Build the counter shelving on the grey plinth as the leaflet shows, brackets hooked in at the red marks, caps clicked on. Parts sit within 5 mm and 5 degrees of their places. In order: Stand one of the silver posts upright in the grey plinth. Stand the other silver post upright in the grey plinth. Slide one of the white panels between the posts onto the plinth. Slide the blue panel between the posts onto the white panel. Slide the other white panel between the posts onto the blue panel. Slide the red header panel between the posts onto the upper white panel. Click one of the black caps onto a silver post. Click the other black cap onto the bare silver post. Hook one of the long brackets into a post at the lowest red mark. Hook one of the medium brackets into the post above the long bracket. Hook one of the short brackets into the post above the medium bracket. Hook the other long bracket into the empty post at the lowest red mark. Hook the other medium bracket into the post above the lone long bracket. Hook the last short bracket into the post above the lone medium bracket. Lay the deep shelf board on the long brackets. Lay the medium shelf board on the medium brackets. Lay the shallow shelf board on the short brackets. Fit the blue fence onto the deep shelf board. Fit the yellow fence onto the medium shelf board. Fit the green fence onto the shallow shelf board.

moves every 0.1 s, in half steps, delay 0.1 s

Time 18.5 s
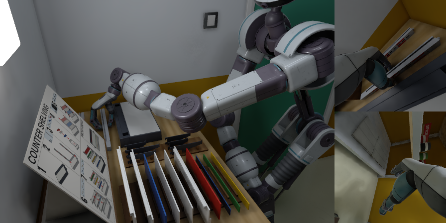C529 R579797514502573568400497506119t521486652i530630654m506630654e571685556 L416669518507597477596499528024t521464653i529419655m506420654e517619453

Lt500501500i500506500m500501500
Li500504500
Lt502480494i500513496m500507497
Lt504461484i500524490m500513494
L501500501t507449475i500532485m501517492
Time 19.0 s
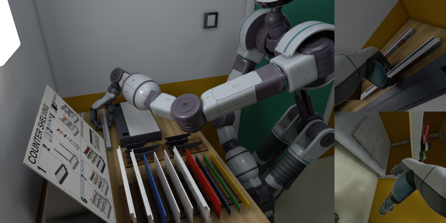C529 R579797514502573568400497506119t521486652i530630654m506630654e571685556 L416670518507597477596500528018t522461653i530423655m506423654e517619453

L501480501e496486496
L500456500t507452476i500532485m501517492e490474493
L500424500501500501500e487464493
L501406501503500503500e489464491
L504404507507498510500e493472482
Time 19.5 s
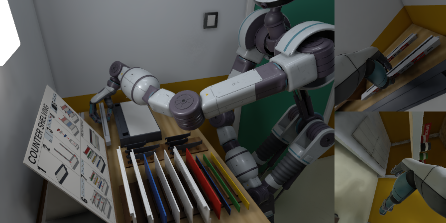C529 R579796514502573568400497506119t521486652i530630654m506630654e571684556 L416655518506597479596500528017t522461653i530423655m507423654e515613451

L508422511511498520500e499488470
L510444513515496527500
L510462516517496529500
L510476516517498529500
L510472519518498530500
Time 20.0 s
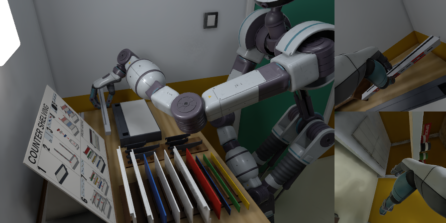C529 R579797514502573568400497506119t521486652i530630654m506630654e571684556 L417641523482598492593519532017t522461653i530423655m507423654e517615442

L511474517519496531500
L512476516518496527500e514524478
L508486509511498517500e507512485
hold
L499500501
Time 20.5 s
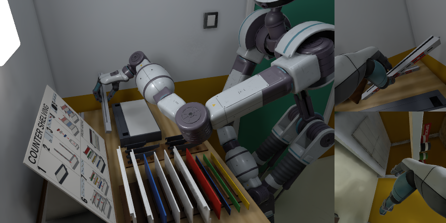C529 R579797514502573568400497506119t521486652i530630654m506630654e571685557 L418636527463593503587533537017t522461653i530423655m507423654e520621437

hold
hold
hold
L504488507507500513500
L510478516515498524500
L514476517518496530500
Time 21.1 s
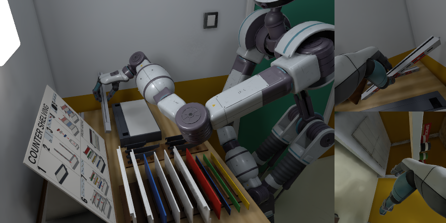C529 R579797514502573568400497506119t521486652i530630654m506630654e571685557 L418635528458590506585537538017t522461653i530424655m507423654e521623437

L511474517519498531500
L510476516521500530500e519528488
L508476514522500529500e519526488
L511476514524504527500e520528486
L510476513525508523500e521530482
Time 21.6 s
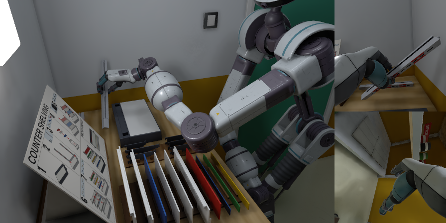C529 R579797514502573568400497506119t521486652i530630654m506630654e571685556 L420627534435572522572550548017t522461653i530424655m507423654e527631433

L508474509527512519500e523526478
L508474506528516517500e523524472
L507474504528518515500e525520468
L504478501527520510500e525518468
L503474500527524510500e523512466
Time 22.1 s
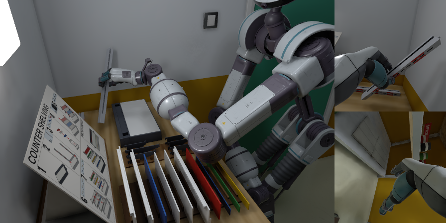C529 R579797514502573568400497506119t521486652i530630654m506630654e571685557 L422620537429552547571549551017t522461653i530424655m507423654e533637426

L506480500527524507500e523512466
L504476501527524505500
L503474506525524500500
L504474513526524495500
L505468520527524491500
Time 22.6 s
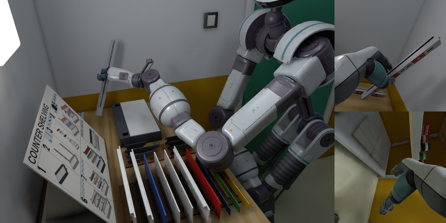C529 R579797514502573568400497506119t521486652i530630654m506630654e571685556 L423613539441535573580540545017t521461653i530424655m507423654e537639420

L505464528524522485500e482472493
L505462534520520481500e473456495
L506462538516518476500e469450500
L506470541516518473500e470450504
L505496537515516475500e479468507
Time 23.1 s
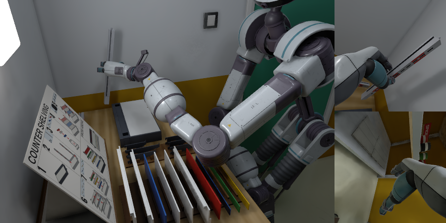C529 R579797514502573568400497506119t521486652i530630654m506630654e571685556 L426603549463526589593516534017t522461653i530424655m507423654e530629420

L504518530512512480500e490488507
L503538517506506489500e500506506
L500536506501502496500
L501522499
L501506499
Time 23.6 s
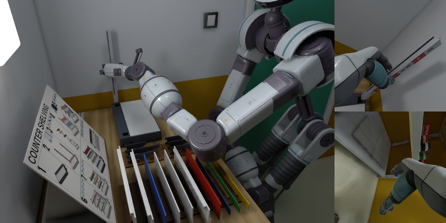C529 R579797514502573568400497506119t521486652i530630654m506630654e571685556 L426610555473524593596502528017t521461653i530424655m507423654e530629421

hold
hold
L500508500
L501518499500498497500
L501520499
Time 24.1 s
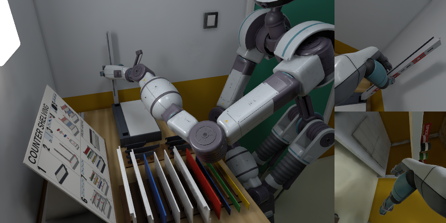C529 R579797514502573568400497506119t521486652i530630654m506630654e571684556 L427611555472524593596502528017t521461653i530424655m507423654e531631421

L500516500
L500514500
L500514500
hold
hold
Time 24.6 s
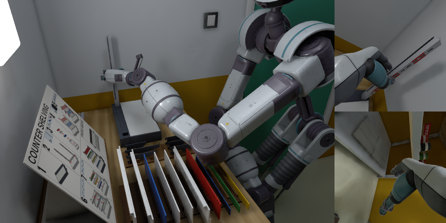C529 R579797514502573568400497506119t521486652i530630654m506630654e571685556 L427616555472524593596501529017t521461653i530424655m507423654e532633422

hold
hold
L500520500e504506499
L500540500e510516502
L500546500
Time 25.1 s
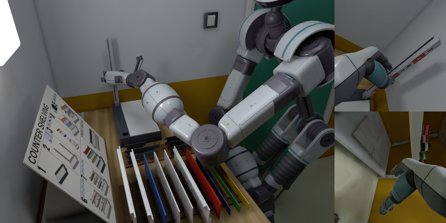C529 R579797514502573568400497506119t521486652i530630654m506630654e571684556 L426621555472525593596501529017t522461653i530424655m507423654e533635422

L500536500
L500522500
L500506500
hold
hold
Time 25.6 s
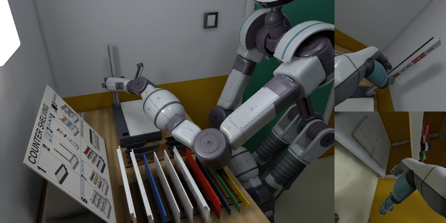C529 R579797514502573568400497506119t521486652i530630654m506630654e571684556 L427625555472524593596501529017t522461653i530424655m507423654e535638423

L500504500t506462484i499525489m500513495
Lt502487496i500509497m500504498
L499506501t499500500i500499500m500499500
Lt500501500
Lt499500500
L500502497t499500500i500499500m500499500
L506494480t499502500i500497500m500497500
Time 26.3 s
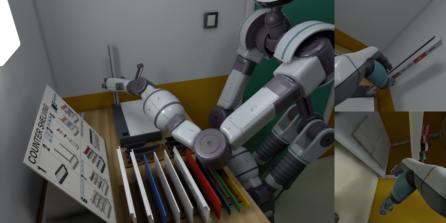C529 R579797514502573568400497506119t521486652i530630654m506630654e571684556 L427626555472524593596501529022t522464653i530421655m507421654e535638423

L512488461t499506499i500493500m500493500
L513486454t500509499i500491499m500490500e511484453
L513488459t500510500i500491500m499490500
L507492476t500506500
Lm500498500
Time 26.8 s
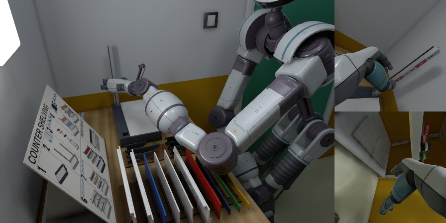C529 R579797514502573568400497506119t521486652i530630654m506630654e571685556 L429623545472524593596501529045t521475653i530410655m506409654e538636413

hold
Lm500501500
hold
hold
hold
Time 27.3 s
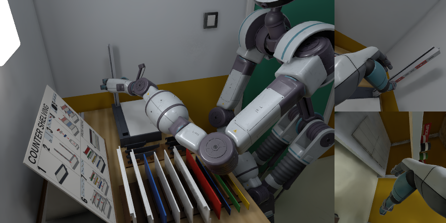C529 R579797514502573568400497506119t521486652i530630654m506630654e571685557 L429623545472524593596501529045t521475653i530409655m506409654e538636413

hold
hold
hold
hold
L492506494493500498500t500499500i500501499m500501500
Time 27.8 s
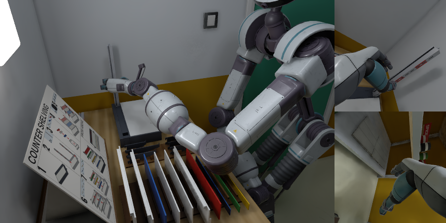C529 R579797514502573568400497506119t521486652i530630654m506630654e571685557 L429623545472524593596501529045t521475653i530409655m506409654e538636413

L483512488483500497500t500497500i499504499
L472516480476500495500t501486498i499510498m500504499
L466524474470500492500t500499500i500500501m500501500
L462526470466502491500t500503501e464408480
L459528467466502491500i500495501e462404487
